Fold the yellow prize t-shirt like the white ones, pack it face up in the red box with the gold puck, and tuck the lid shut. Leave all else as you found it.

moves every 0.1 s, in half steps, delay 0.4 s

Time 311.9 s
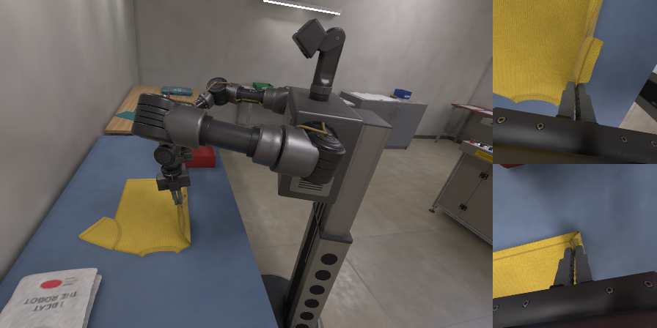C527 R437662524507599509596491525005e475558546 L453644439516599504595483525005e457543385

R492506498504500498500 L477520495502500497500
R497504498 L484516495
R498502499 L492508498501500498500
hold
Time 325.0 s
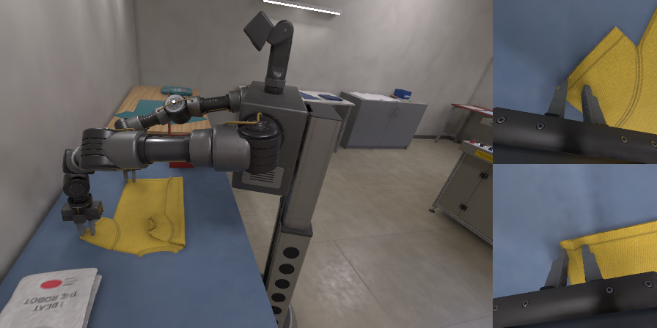C527 R378672508498600506597500525022e436575514 L378672418500600500597500525022e421569389

R503502502500500500496 L504502500501500498496
R503502502 L504502500
R503502502500500500497 L504502500500500500497
R503502502 L503502502
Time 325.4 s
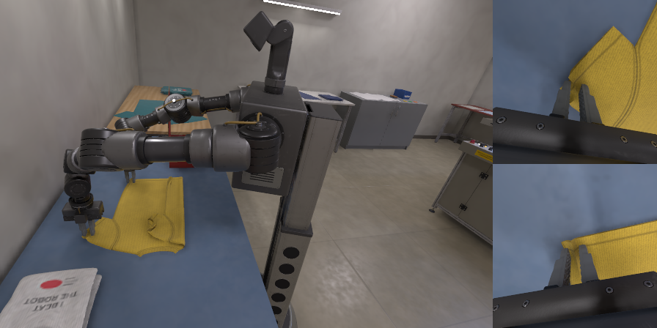C527 R379672508498600506597500525015e435574515 L378672418500600500597500526015e421568388

R503502502500500500497 L503502502500500500497
R503502502 L503502502
R503502502 L503502502
R503502502 L503502502
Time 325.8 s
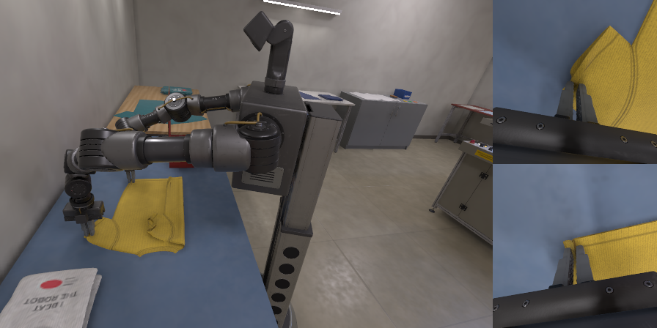C527 R380672509498600506597500525007e435574517 L379672419500600500597500525007e421568388

R503502502 L505502503
hold
L502502501
hold
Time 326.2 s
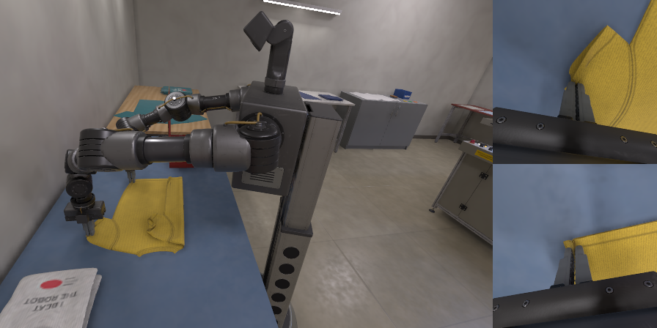C527 R380672509498600506597500525004e435573518 L380672419500600500597500525002e421568387

hold
hold
R502500501 L503496502
R503498499502500501500 L506490501
R504494500 L510480504
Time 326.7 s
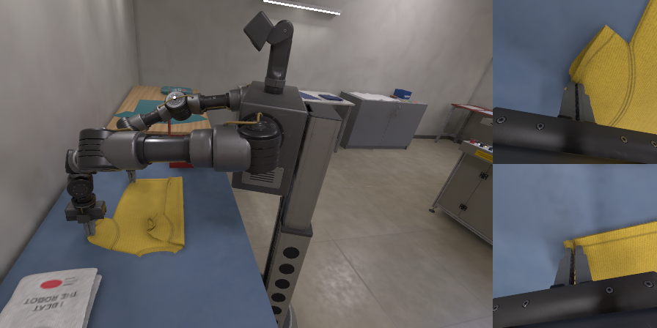C527 R381672509498600506597500525004e435573519 L380672419500600500597500525002e421568387

R504490500503500502500 L512472503499500502500
R505486503502500504500 L517464503
R508484502504500505500 L520460505
R510484504 L524458507501500503500
R510486504505500503500 L526460507
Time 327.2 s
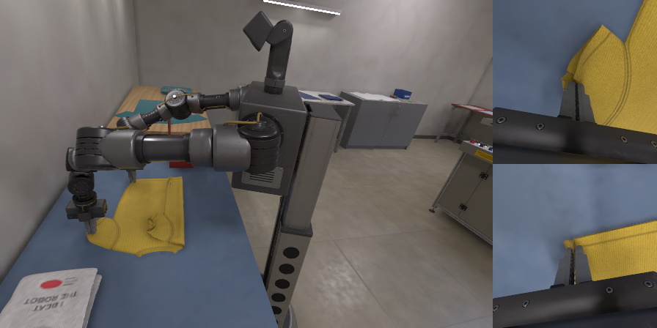C527 R381671509498600507597500525004e435572520 L381670419500600500597500525002e421566386

R509486501505500503500 L526462507
R511486502505500503500 L526464507
R511488505502500504500 L527466505499500502500
R511488505502500504500 L528466508
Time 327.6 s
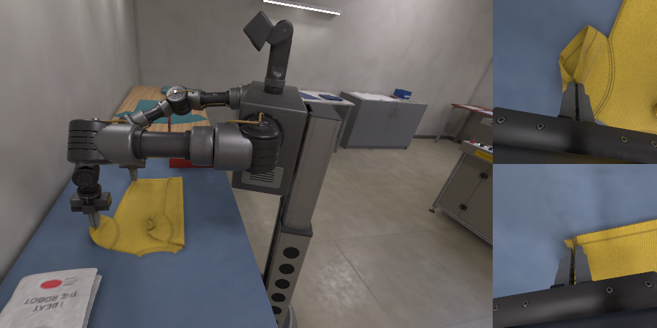C527 R383668510495599509597502525004e435568525 L386662420498600500597502525002e420560381

R511488502504500505500 L531468507499500502500
R511488502504500505500 L532470508499500502500
R511490502503500507500 L532470508498500503500
R512490503501500506500 L534468509498500503500
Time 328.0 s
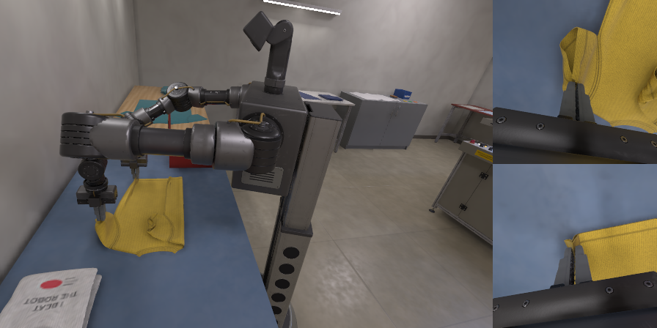C527 R384666510493599512597504525004e435565528 L390655422497600500597503525002e420555377

R514490504501500506500 L537470509498500503500
R514490504503500507500 L538470511500500504500
R512490503503498507500 L540472511500500504500
R512492503503498507500 L540474511500500504500
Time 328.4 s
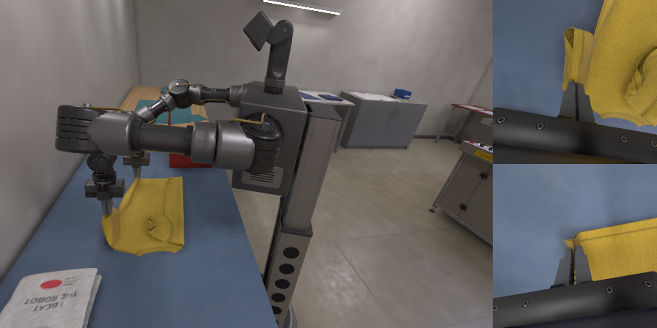C527 R387664510489598514596507525004e435562532 L397648423494600499597506525002e421550375

R514492504501500506500 L540478508498500503500
R515494502500500507500 L540482511498500503500
R514496504502500508500 L542486512498500503500
R514498504502500508500 L540492511500500504500
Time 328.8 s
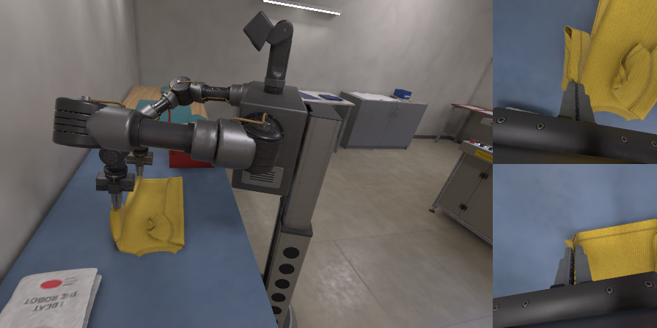C527 R389662511485598516596511526004e435560536 L405643425491600498596509525002e421546374

R514498504502500508500 L540500511500500504500
R514500504500500507500 L541506509499500506500
R514504504500498507500 L542510512497500505500
R514506504499498509500 L542514512499500506500e499494537
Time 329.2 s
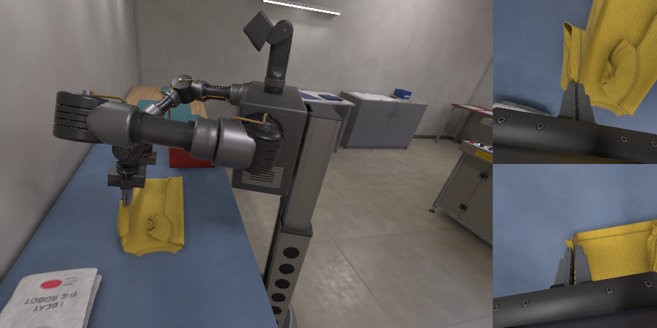C527 R392661512480597517595515526004e436559539 L412639427488599497596512525002e421543375

R514506504499500509500 L542518512499500506500e500486549
R514506504499500509500 L543520510499500506500e500494549
R514506504499500509500 L542522512499500506500e498510548
R514508504499498509500 L541526509499500506500
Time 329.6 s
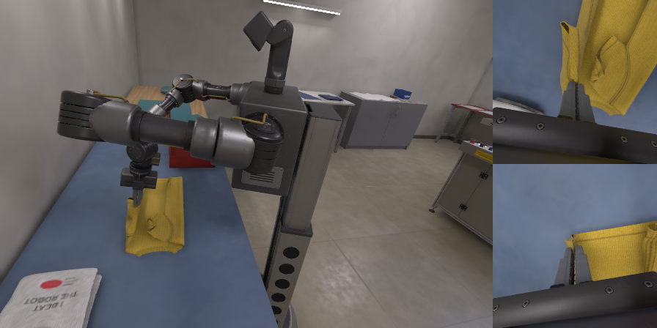C527 R395661513475595517594520527004e437558543 L420640430485599496596516525002e421544379

R512506503499498509500 L537526509499500506500
R514508504499498509500 L535528508497500505500
R512508503499500509500 L532526508497500505500
R512508503498500508500 L532528508499500506500e507516561
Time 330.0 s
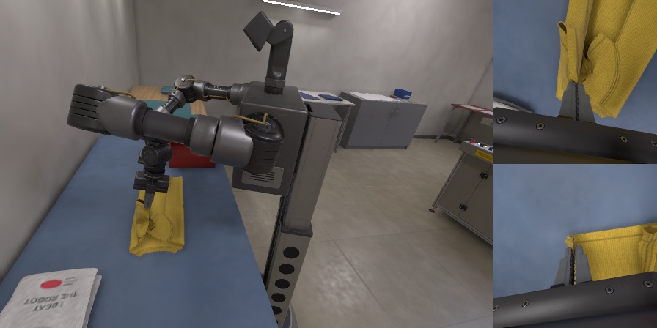C527 R397662513470594517593525527004e438559546 L428644431481598496595520525002e421543388

R512510503498500508500 L532530508499500506500e512504568
R512510503498498508500 L530530509499500506500
R512510503499498509500 L528532508499500506500
R511508502499500509500 L528534508499500506500
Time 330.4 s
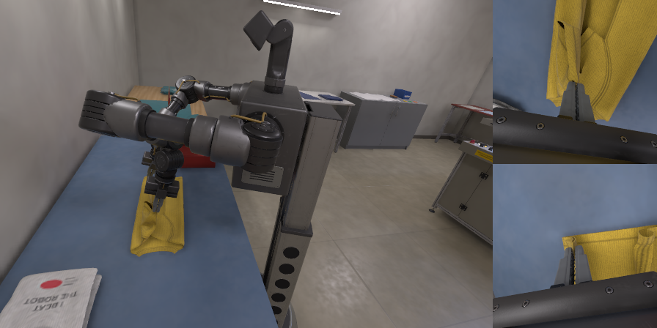C527 R400664514463592516591532528004e439561549 L435650433476597494594524524002e421548397

R511512502499500506500 L526538504499500506500
R510512504499500506500 L525538506499500506500
R510510504499498506500 L520536505499500506500
R508510502498498508500 L516530505499500506500
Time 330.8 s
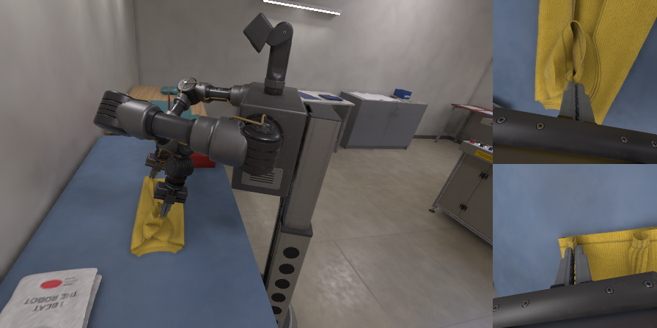C527 R402666515458590514589537528004e440563552 L441656435472596493593529524002e423551409

R504506500 L511522502
R503504499500500504500 L506516501499500502500
L503510499499500502500
R502502501
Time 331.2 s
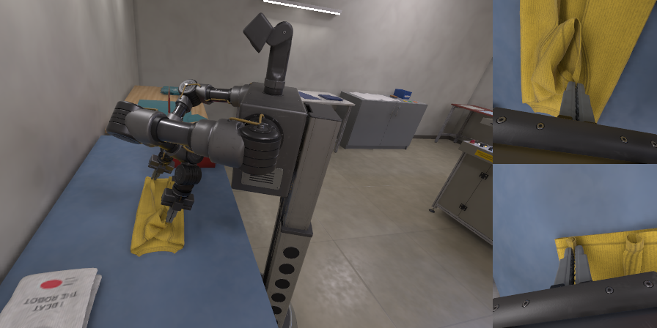C527 R404668515455588513587540528004e441565553 L445663436469595492592532524002e426560418

hold
hold
hold
R500500500500500500512 L500500500500500500514
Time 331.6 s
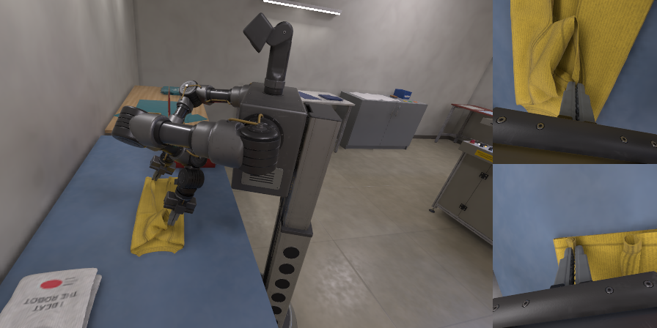C527 R404669515452587512586543528004e442567555 L447667436467594491591534524002e427564421

hold
hold
hold
hold
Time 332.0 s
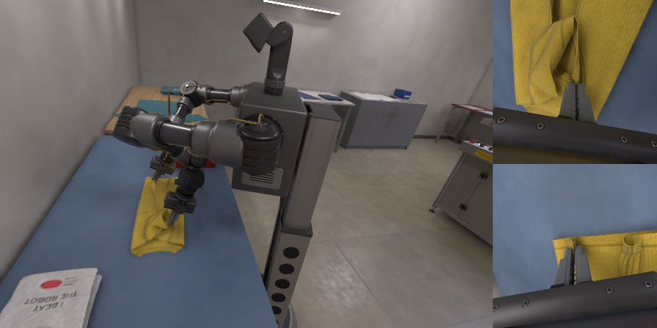C527 R405669515452587512586543528004e442567555 L447667436467594491591535524002e427564422

R501500498499500497500 L501500498501500498500
R501500498499500494500 L501502498500500496500
R502500501500500493500 L502502501500500496500
R503500502501500491500 L502504501501500494503
R504500500500500488500 L504504500502500492500
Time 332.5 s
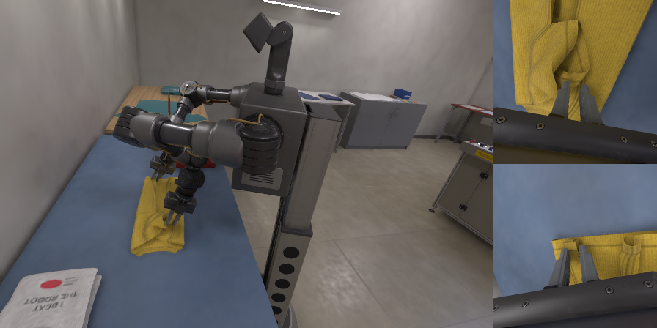C527 R405669515452587512586543528016e442567555 L447667436467594491591535524016e427564422

R507500500498502487500 L506504499502500492500
R507500500498502487500 L507504500502500492500
R508500502499500486500 L509504501502500492500
R508500502499500486500 L510502504504500490500
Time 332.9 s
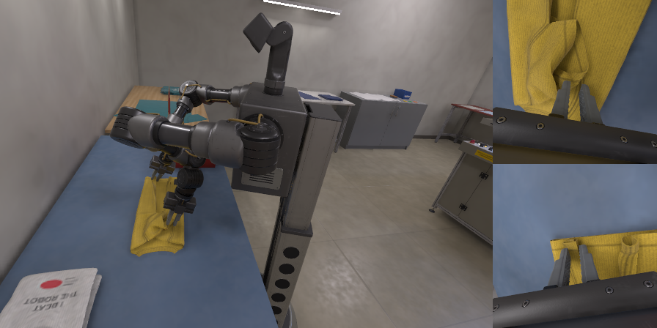C527 R405669516456589512588539528016e442566555 L447667437469595492592532524016e426564419

R510502504499500486500 L511502502504500490500
R512502503501502487500 L513502501502500489500
R512502503501502487500 L518502502502500489503
R515502502501502487500 L520500503503500488500
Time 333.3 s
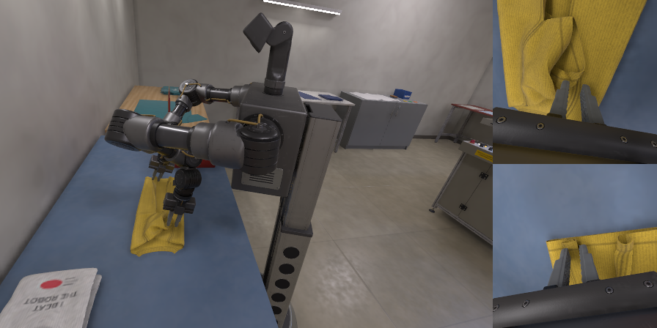C527 R406669516464593512591532527016e442565554 L448668437475597493593526524019e425565415

R517502503501500487500 L520500503505500489500
R515500502501500487500 L520502503504500490497
R517500503501500487503 L521502504502500489500
R517498506503502488500 L523500505503500488500
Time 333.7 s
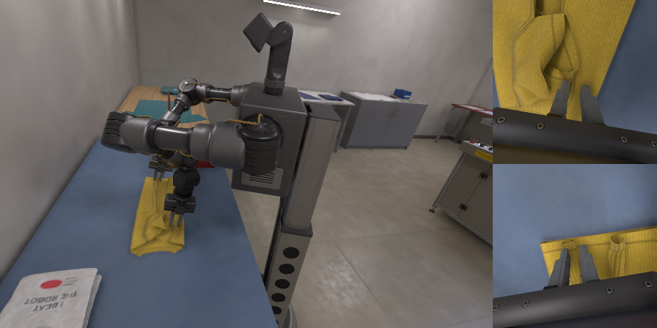C527 R408669516473596512594523526016e441564553 L451668437481598495595519525022e424565411

R520498505502502489500 L525498506503500488505
R521494504502502489500 L527496505503500488500
R520492503502500492500 L526494504503500488505e497496489
R513488501501500494500 L518494502504500490500
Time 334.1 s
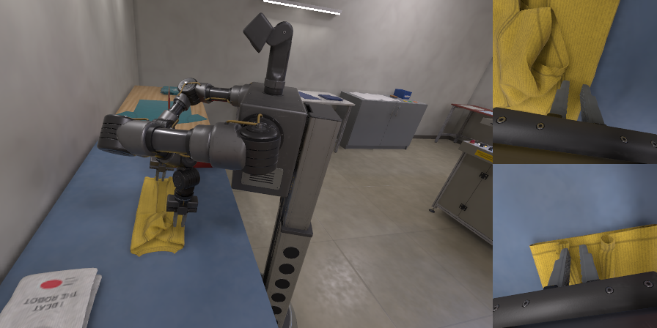C527 R412670517482597513595514526018e441563552 L455669438489599497596512525019e423566408

R510488499501500494505 L508492498501500494500
R507488497 L504490498
R506486494502500497507 L499484497501500498505
R506484494 L498480496
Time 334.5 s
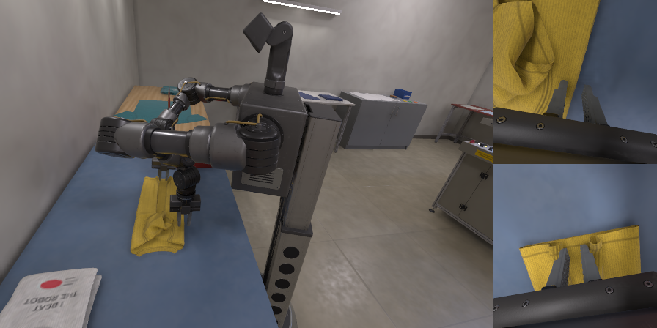C527 R415669518489598515596507526019e441563552 L460668439497600499597503525025e423567405

R507480493503500499500 L498474496
R505476491503500499500 L499470494
R505472491503500499505 L498466496500500500504
R505470491 L498464496
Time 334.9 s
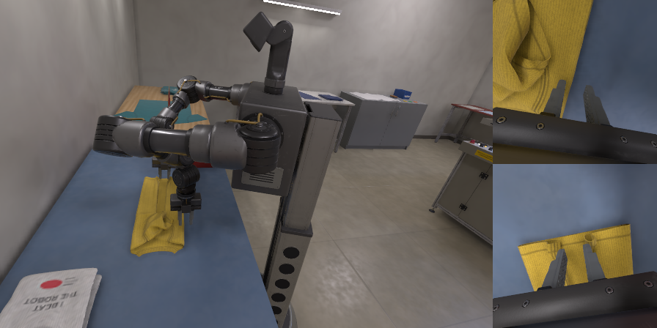C527 R417666517492598516597504526027e440561551 L461666438500600500597500525030e422565403

R506468487501500498503 L498460496
R506464487502500497500 L497458493
R507464485502500497503 L494454494500500500504
R506462487 L494454494
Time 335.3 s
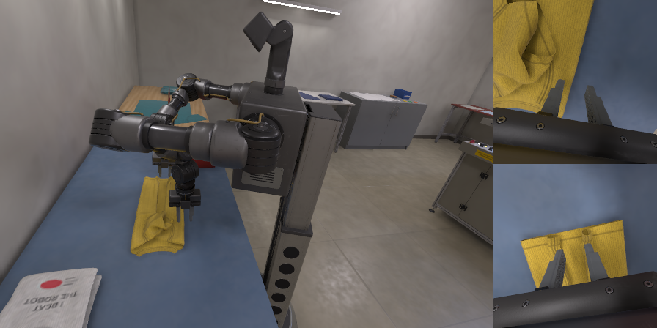C527 R418662516492598517597503526032e439558550 L461660437500600500597500525034e422560402

R506464487 L494456494
R506468490501500498500 L493460496
R505474491 L496468495e503458495
R502482492 L497476498e504466500
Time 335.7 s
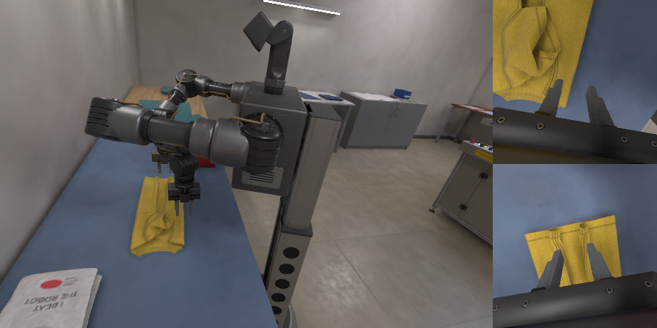C527 R419655514494598518597501526038e439553548 L460652437500600501597500525038e421552401

R501488494501500498503 L498484496498500499503e502480497
L500492500
L500498500500500500500
hold
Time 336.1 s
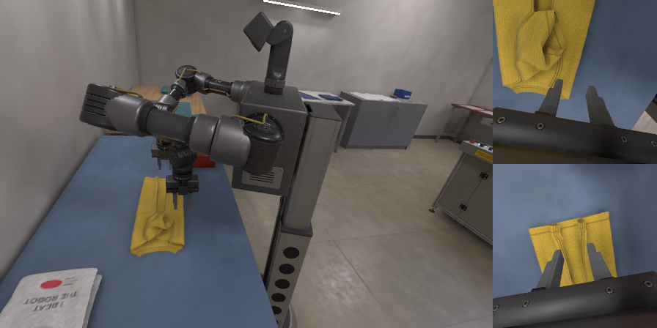C527 R420649511494598519597501526038e439548547 L459644436500600501597500525038e421544398

hold
L500500500
hold
hold
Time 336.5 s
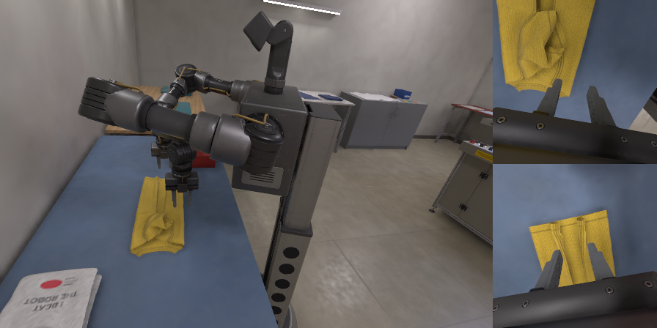C527 R420647511495598519597500526041e438547546 L458642435500600500597500525041e422541398

R503500502499506502500
R506500501498510503500
R510500504495518504500
R512500503493522503500
R516500505492530505500
R517502506490534505500
R517502506489536507500
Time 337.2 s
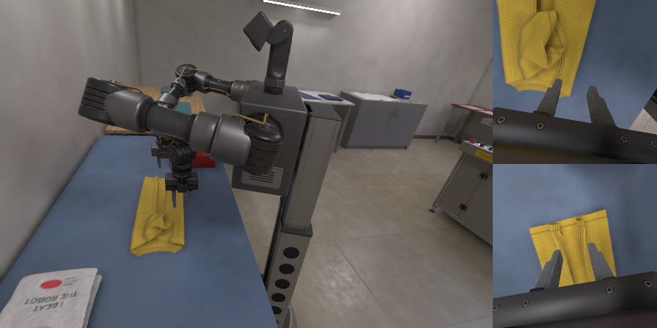C527 R421647511495598519597501522041e439548547 L458642435500600500597500525041e422541398

R517502506489536507500
R517502506489536507500
R515502507490538505500
R515502507490538505500
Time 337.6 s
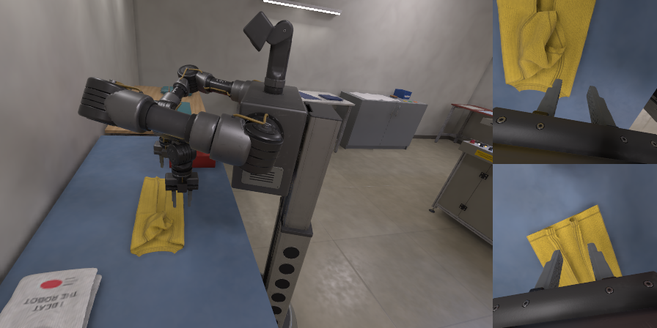C527 R424647512495599515600505503041e440549552 L458642435500600500597500525041e422541398

R513502506490538508500
R513502506490536508500
R513502506490536505500
R512504507491536504500
